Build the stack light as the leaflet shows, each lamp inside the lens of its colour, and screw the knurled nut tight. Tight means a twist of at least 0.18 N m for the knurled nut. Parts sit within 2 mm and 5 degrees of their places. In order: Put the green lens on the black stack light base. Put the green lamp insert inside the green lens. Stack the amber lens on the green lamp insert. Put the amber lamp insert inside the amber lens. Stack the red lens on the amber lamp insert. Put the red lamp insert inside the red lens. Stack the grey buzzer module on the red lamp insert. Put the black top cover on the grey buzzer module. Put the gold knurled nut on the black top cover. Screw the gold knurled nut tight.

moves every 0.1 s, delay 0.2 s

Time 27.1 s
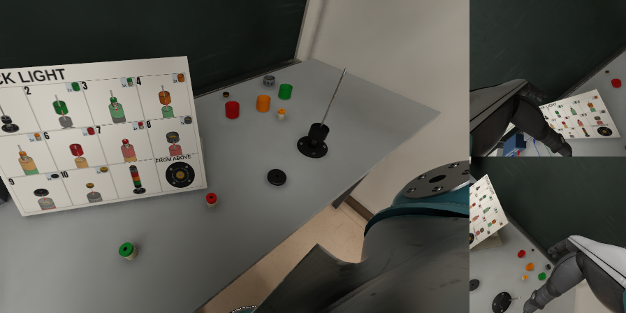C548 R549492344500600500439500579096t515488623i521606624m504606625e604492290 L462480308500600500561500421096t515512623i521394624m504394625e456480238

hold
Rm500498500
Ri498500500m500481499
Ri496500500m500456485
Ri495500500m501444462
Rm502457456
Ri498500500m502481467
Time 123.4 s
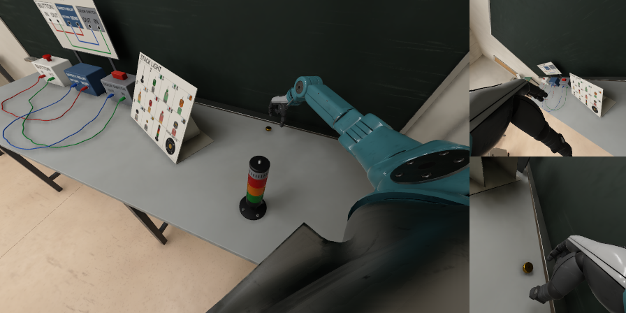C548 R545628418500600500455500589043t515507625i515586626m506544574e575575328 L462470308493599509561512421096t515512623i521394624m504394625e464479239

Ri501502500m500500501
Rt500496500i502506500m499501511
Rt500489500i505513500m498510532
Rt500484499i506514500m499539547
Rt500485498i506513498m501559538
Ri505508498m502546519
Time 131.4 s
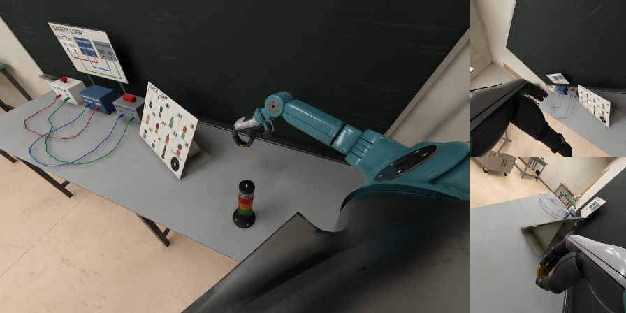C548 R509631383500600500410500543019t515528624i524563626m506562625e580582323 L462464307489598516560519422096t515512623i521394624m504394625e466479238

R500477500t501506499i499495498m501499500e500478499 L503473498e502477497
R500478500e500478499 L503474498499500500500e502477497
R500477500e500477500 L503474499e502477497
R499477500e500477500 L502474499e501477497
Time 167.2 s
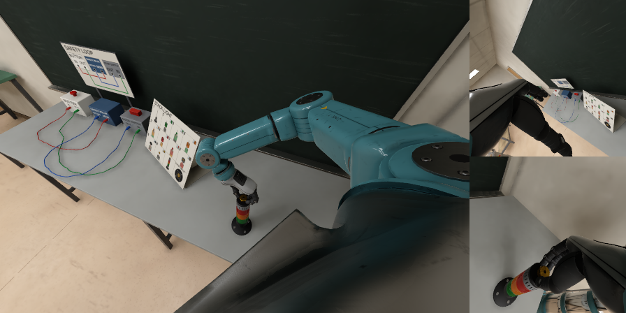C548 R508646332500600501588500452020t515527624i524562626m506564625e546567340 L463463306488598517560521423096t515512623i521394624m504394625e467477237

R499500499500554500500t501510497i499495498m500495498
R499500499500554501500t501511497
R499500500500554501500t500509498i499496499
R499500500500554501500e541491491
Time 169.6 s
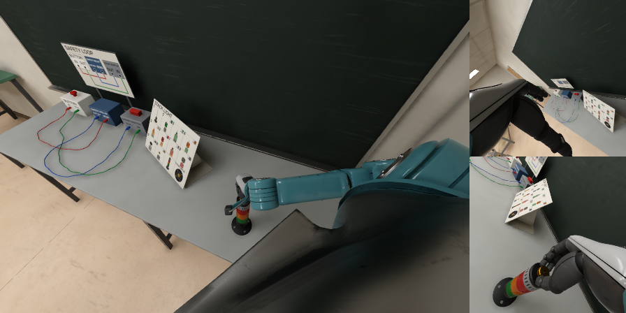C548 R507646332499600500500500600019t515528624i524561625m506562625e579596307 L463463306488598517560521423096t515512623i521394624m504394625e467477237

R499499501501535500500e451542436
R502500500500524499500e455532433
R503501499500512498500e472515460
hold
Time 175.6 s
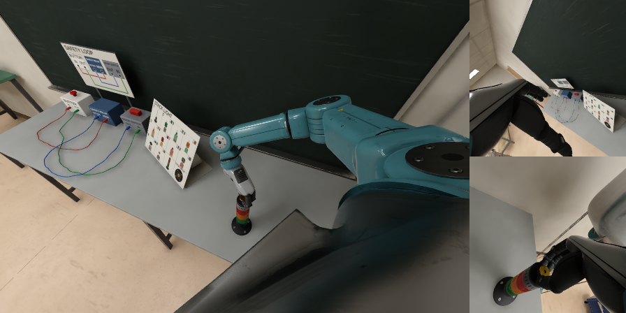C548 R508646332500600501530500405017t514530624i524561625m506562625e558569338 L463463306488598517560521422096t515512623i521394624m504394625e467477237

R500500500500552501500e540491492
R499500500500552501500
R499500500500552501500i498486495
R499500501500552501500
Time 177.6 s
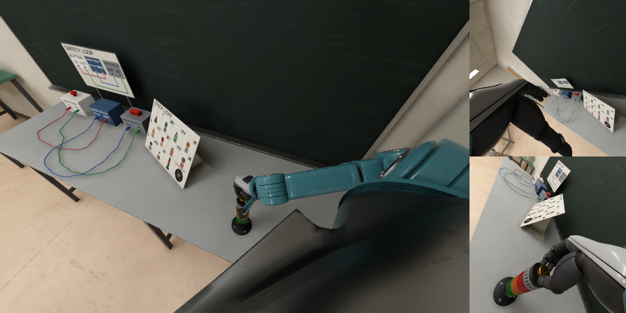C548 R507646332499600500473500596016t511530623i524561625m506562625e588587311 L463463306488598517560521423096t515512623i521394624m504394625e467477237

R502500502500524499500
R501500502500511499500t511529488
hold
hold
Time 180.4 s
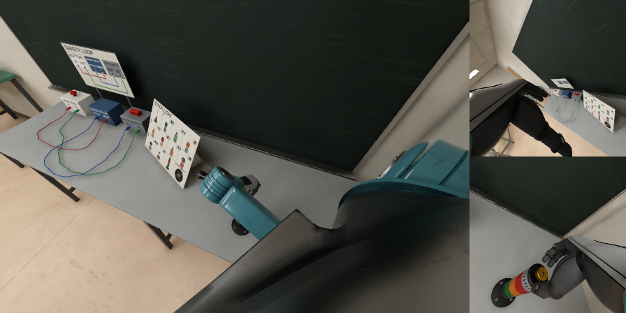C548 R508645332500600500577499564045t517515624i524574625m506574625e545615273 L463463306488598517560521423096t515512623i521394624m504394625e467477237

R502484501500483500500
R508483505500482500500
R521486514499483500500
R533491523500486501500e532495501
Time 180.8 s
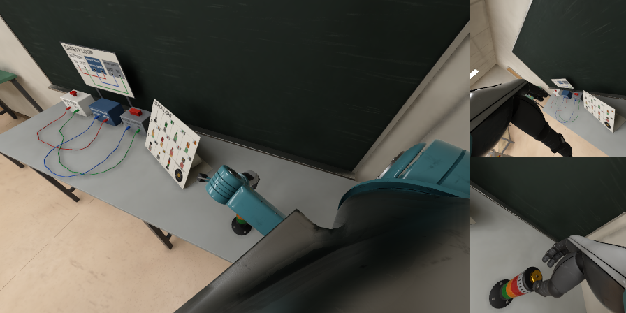C548 R510639333501600501559499581041t516519624i524574625m506574625e553614275 L463463306488598517560521423096t515512623i521394624m504394625e467477237

R539497530500490500500e529495498
R540501533500493500500
R539502529500493500500
R536500523500493500500
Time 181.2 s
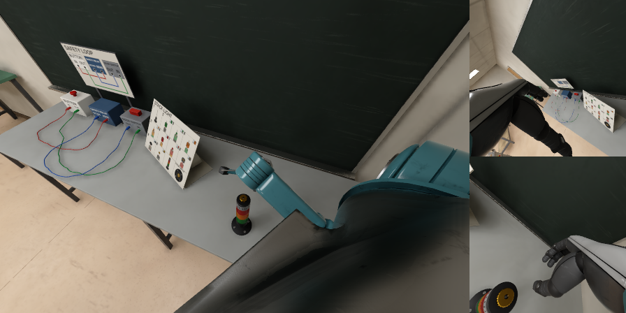C548 R523636343500600500546500589041t516519624i524574625m506574625e563613276 L463463306488598517560521423096t515512623i521394624m504394625e466477237

R527499515501494500500
R517499508501496500500
R507499502
hold
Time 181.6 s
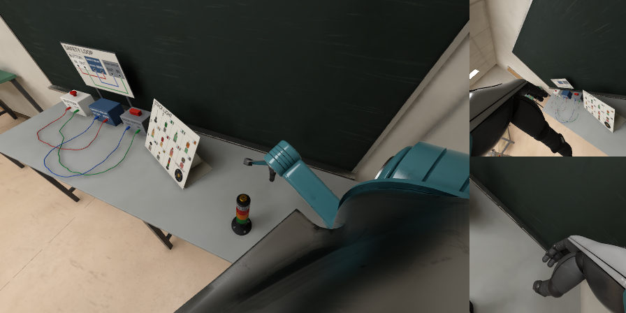C548 R536637352500600500537500593041t516519624i524574625m506574625e575609277 L463463306488598517560521422096t515512623i521394624m504394625e466477237

R500500500
hold
hold
hold
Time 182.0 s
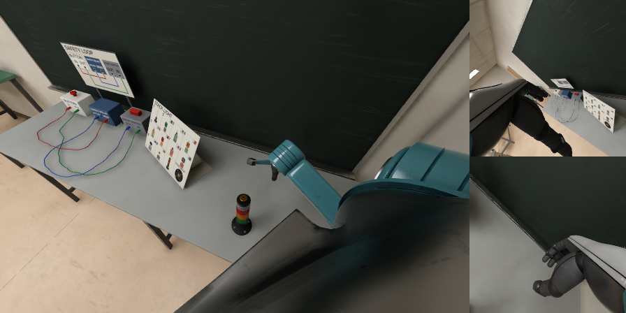C548 R537636352500600500537500593041t516519624i524574625m506574625e577608277 L463463306488598517560521423096t515512623i521394624m504394625e467477237

hold
hold
hold
hold
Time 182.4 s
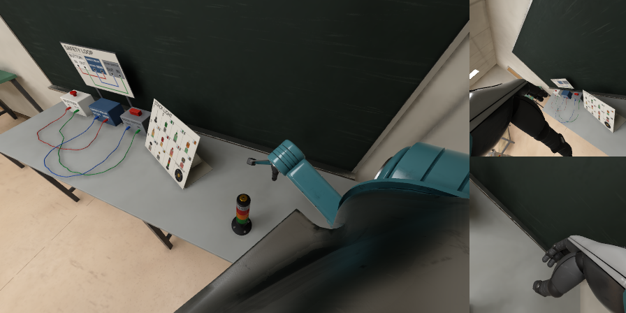C548 R537636352500600500537500593041t516519624i524574625m506574625e577608277 L463463306488598517560521423096t515512623i521394624m504394625e467477237

hold
hold
hold
hold
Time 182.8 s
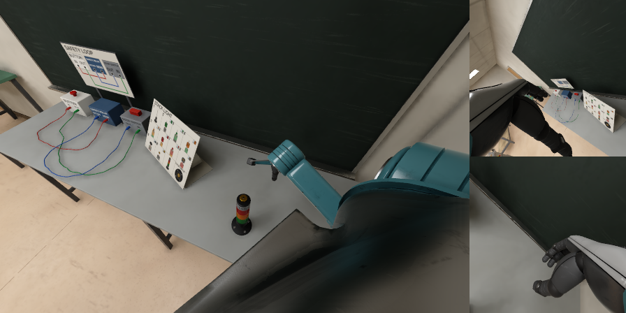C548 R537636352500600500537500593041t516519624i524574625m506574625e577608277 L463463306488598517560521423096t515512623i521394624m504394625e467477237

done
